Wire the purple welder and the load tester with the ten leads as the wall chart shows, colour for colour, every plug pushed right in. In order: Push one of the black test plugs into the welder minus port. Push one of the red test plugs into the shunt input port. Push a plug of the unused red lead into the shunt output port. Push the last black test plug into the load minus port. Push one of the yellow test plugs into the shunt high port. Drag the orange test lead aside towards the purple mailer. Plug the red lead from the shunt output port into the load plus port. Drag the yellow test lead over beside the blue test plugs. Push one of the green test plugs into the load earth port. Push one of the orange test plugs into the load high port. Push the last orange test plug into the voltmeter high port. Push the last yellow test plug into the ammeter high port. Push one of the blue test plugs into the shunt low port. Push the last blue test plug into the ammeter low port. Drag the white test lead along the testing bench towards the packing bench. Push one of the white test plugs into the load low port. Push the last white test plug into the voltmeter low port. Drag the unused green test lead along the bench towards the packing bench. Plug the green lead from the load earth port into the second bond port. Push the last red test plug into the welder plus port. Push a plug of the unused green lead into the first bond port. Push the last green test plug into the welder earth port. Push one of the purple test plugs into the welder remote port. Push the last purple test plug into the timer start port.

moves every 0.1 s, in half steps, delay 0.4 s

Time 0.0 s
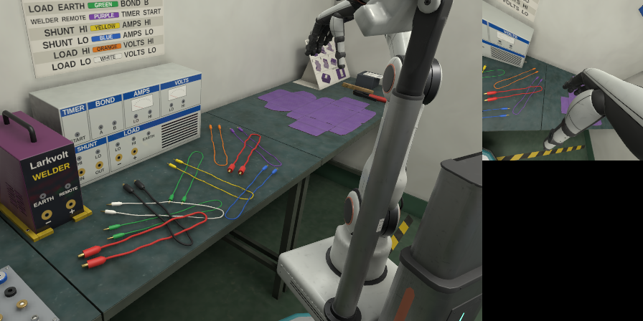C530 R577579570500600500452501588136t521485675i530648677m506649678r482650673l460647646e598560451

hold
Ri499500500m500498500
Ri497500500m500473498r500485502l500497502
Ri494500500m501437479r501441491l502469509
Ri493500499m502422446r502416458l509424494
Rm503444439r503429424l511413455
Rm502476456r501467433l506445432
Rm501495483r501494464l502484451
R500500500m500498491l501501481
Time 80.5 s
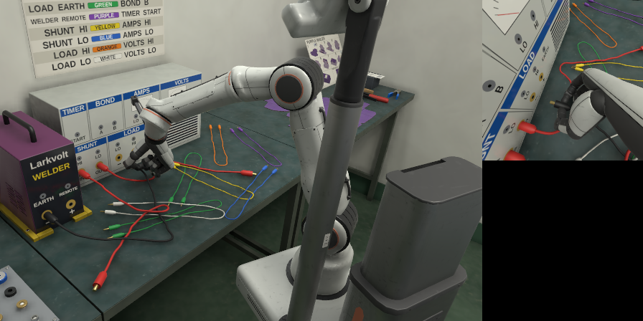C530 R427672522436577500554546571003t524548654i526582656m509564589r485561579l469559572e537567453

R472502522
R467504526
R470502523498500500500
R479498519
R486498513500500500500
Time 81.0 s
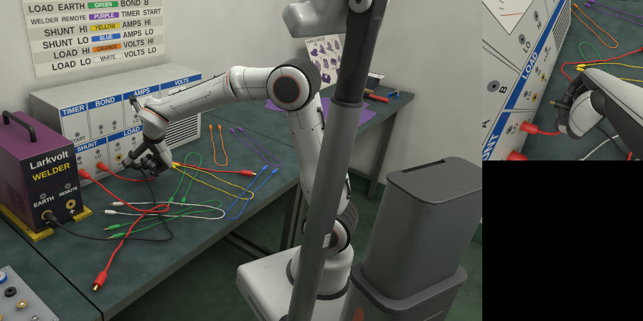C530 R424672523436577500555545571003t524548654i526582656m509564589r485561579l469559572e536568454

R495496505
hold
hold
hold
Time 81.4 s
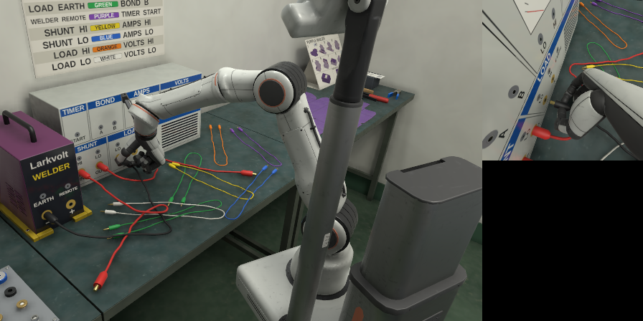C530 R418673528437578499555546570003t524548654i526582656m509564589r485561579l469559572e529571458

R502498502
R498496502
R495494505
R493494506
R495498507
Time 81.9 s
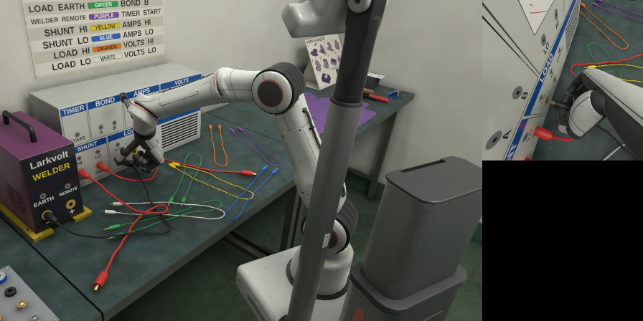C530 R418673528437578499555545570003t524548654i526582656m509564589r485561579l469559572e528572458

R495498507
R495496505
R497496503
hold
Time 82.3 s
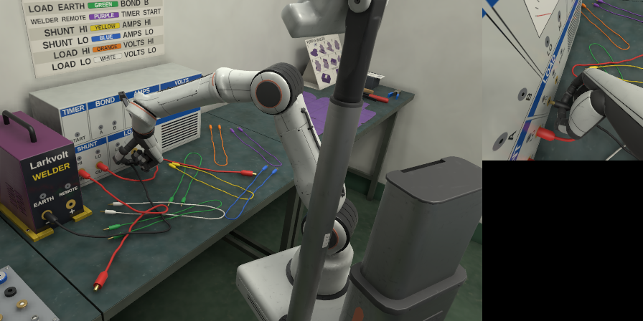C530 R416672529437578499555545570003t524548654i526582656m509564589r485561579l469559572e527573459

hold
hold
R498496502
R497496505
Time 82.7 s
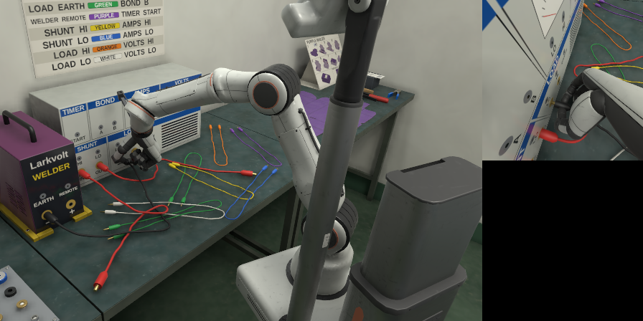C530 R415672530437578499555545570003t524548654i526582656m509564589r485561579l469559572e526574460

R493498506
R491498506
R493498506500502498500
R493496506498506498500
R489496506497508497500
R488496509497510497500
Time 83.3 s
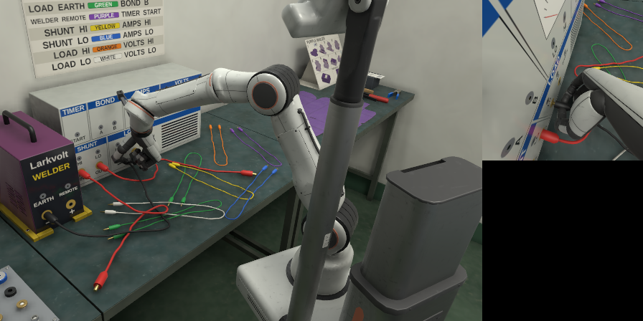C530 R414672531437578499555545570003t524548654i526582656m509564589r485561579l469559572e525574460

R488496509497510497500
R488498509497508497500
R488498509497508497500t508523489
R486498511497508497500t506523489
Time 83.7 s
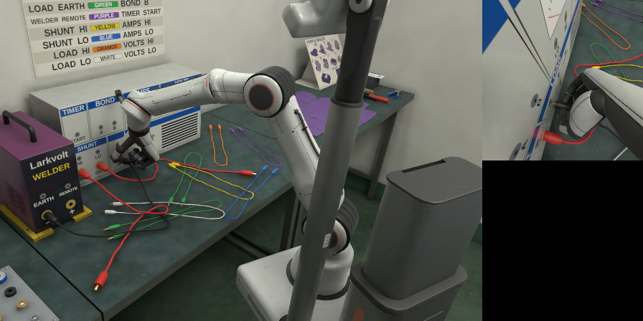C530 R414672532438579501559545567003t522549653i526582656m509564589r485561579l469559572e523576461

R486498511497506497500
R486500511
hold
hold
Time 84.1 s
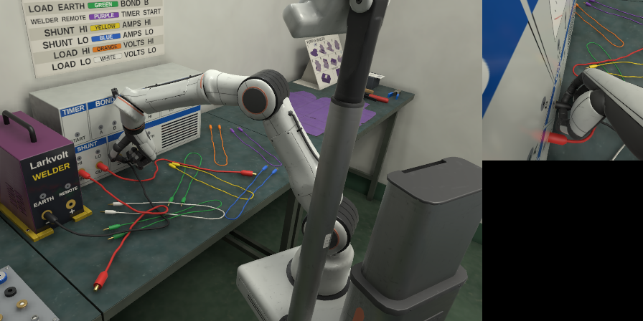C530 R413672533441580504565545561002t521549653i526582655m509564589r485561579l469559572e520578462

R491500508503490503500t504512495i502488494
R495500505506482507500t501500500i500499500l500500501
R499500504508480507500t500499500i500501500l500500501
R502500502505482505500t500499500i500501500l501500500
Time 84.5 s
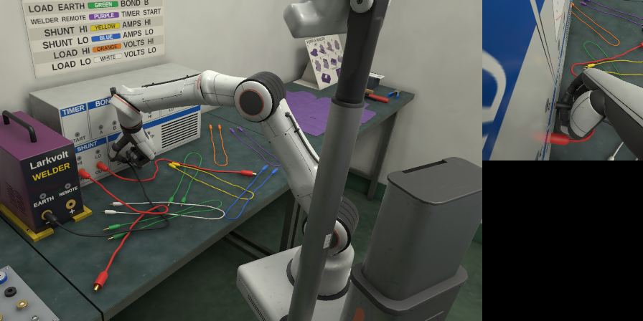C530 R412672533442581505568545558002t519549652i526582655m509564589r485561579l469559572e518579463

R504500499503486503500t500499500i500501500l501500500
R504500499502492502500t500498500i500502500
R503500497t500496500i500503500
R507496496i499503500
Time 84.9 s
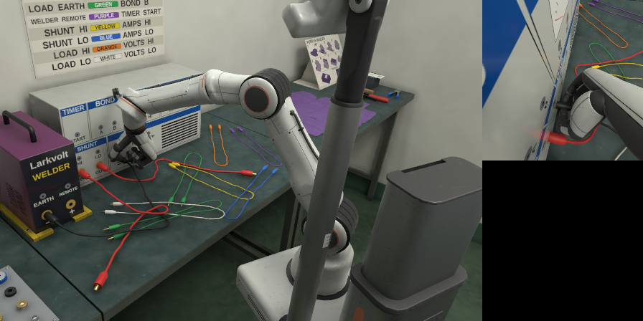C530 R412672533438579502560545566005t519547653i525584656m509564589r485561579l468559572e522577462

R522478497
R542458495t502500501i499502500m500499507r501497504l501497504
R571452489505498495500t504501501i500502500m500499508r501495506l501496506
R595460486509494486500t505502502i500500501m500499515r501497514l501497512
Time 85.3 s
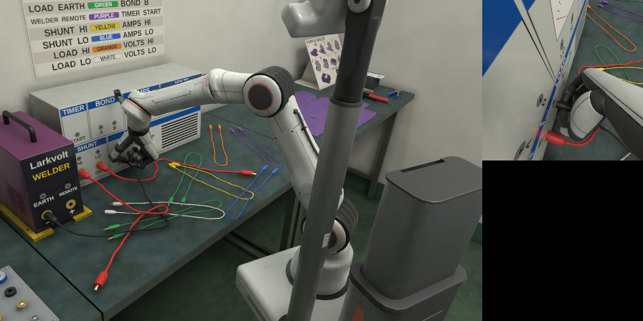C530 R412672533437578499555545570009t519545653i525586656m509564589r485561579l469559572e524575461

R608464499515492476500t504504500i501497499m500499510r500499510l501499508
R616464518520494471500t502501501i500499501m499500507r499501507l501500506
R618468526517498476500
R614474525509502486500r500500501
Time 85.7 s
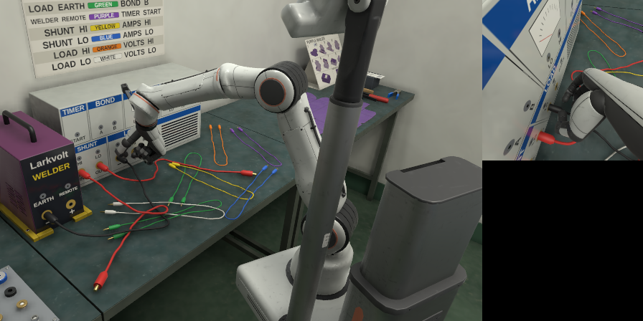C530 R421666531438579500555543571011t521543653i525589656m509562595r486558583l469557575e532570458

R600490519m500500501
R585504514502502500500
R559512510502500500500
R539510508502498498500i500500499
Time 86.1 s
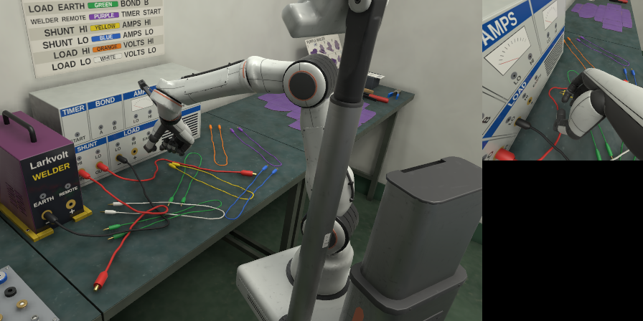C530 R446659534452587508557525578008t525545654i525588657m509562605r486557593l470555584e546564451

R519506504
hold
hold
R500498500500500500500
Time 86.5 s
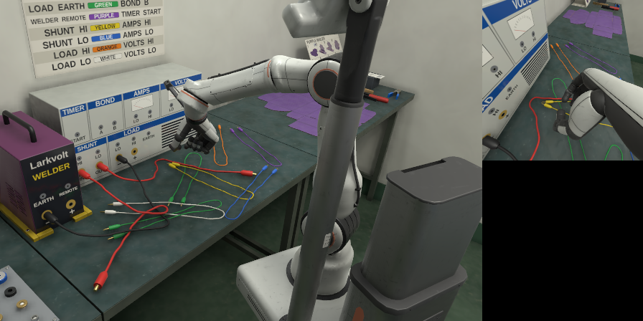C530 R464659538453588510558522578009t525545655i525589657m509562605r486557594l470555585e557561446

hold
hold
R502488500e500490500
R502472500e500472500
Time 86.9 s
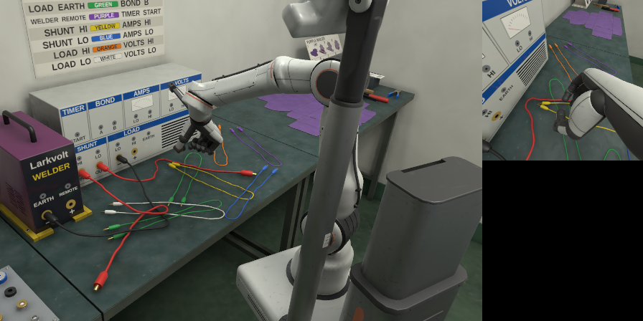C530 R466660538454588510558522579009t525545655i525589656m509562605r486557594l470555585e558561445

R502456500e500460500
R502456500e500458500
R502466500e498464500
R502482500e498478500
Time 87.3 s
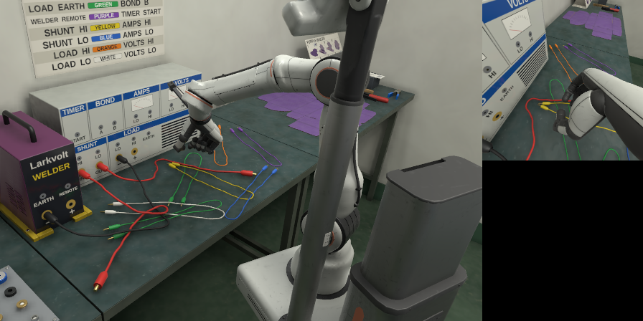C530 R466658538454588510557522579009t525545655i525589656m509562605r486557594l470555585e558560445

R502494500
hold
hold
hold
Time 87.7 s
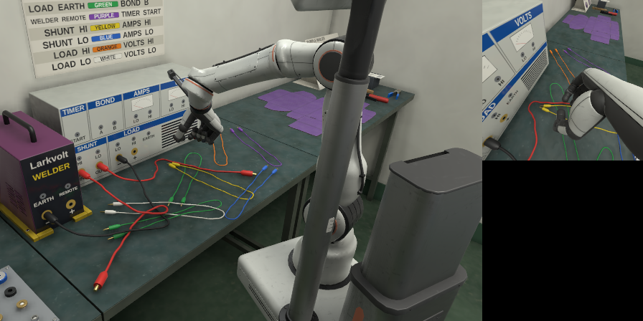C530 R466650538454588510557522579009t525545655i525589656m509562605r486557594l470555585e558552445

hold
B498506500
B492518500
B485533500
B480543500
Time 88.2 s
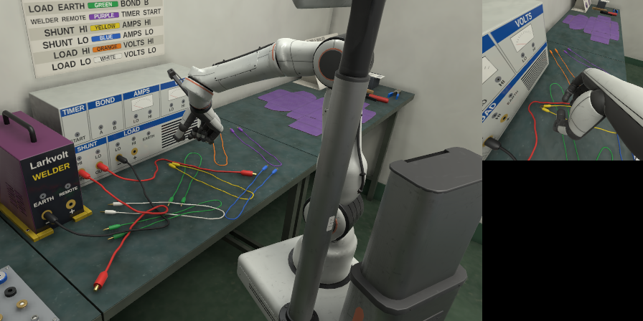C530 R466650538454588510557522579009t525545655i525589656m509562605r486557594l470555585e558551446

B480546499
B482542499
B486533500
B492517500
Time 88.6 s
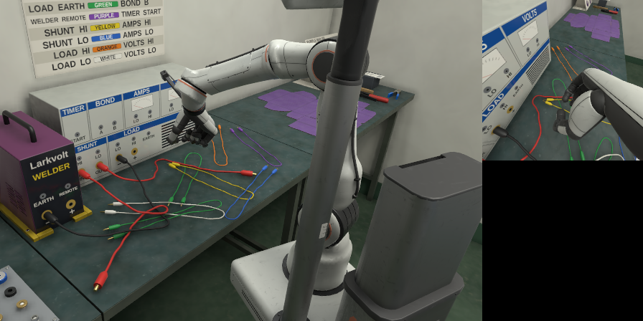C530 R460650530453588509557522579009t525545655i525589656m509562605r486557594l470555585e553551439

hold
hold
hold
hold
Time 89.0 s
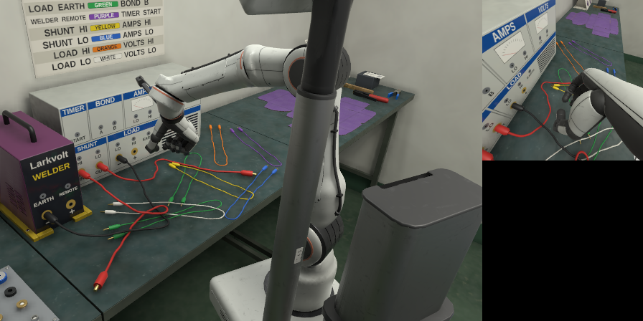C530 R448650515454588510558521579009t525545655i525589656m509562605r486557594l470555585e541551424

hold
hold
hold
R508512519503498493500
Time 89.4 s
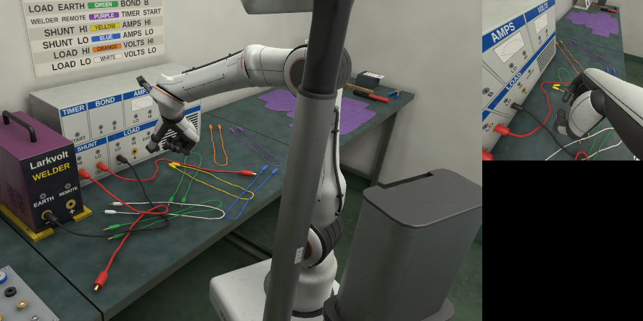C530 R449650516454588510558522579009t525545655i525589656m509562605r486557594l470555585e540551423

R517528541506498489500
R524542564507496484500
R529548578510494481500
R535552587510494479500
R537550584510496481500
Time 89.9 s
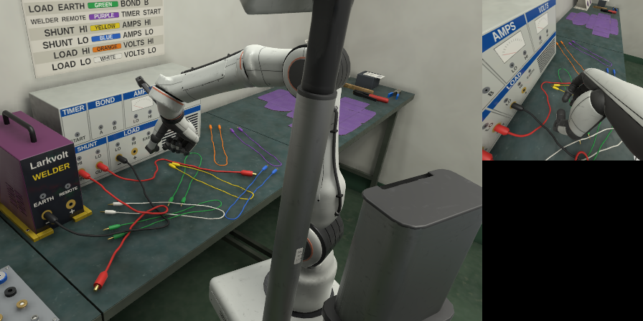C530 R450651517455589510558520579009t525545655i525589656m509562605r486557594l470555585e539551424

R529554567509498486500
R516554544507498492500
R505546522
R500532508504500499500
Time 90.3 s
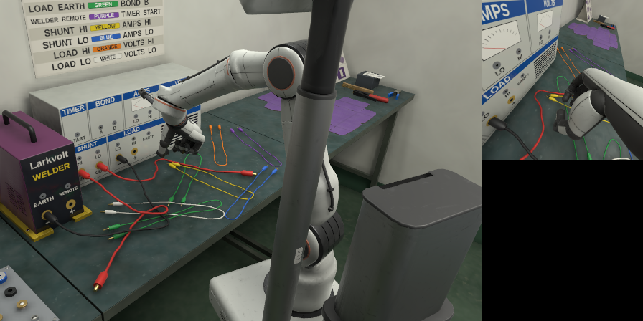C530 R456661533467594513556508583009t525545655i525589656m509562605r486557594l470555585e531554433

R498514500
hold
hold
hold
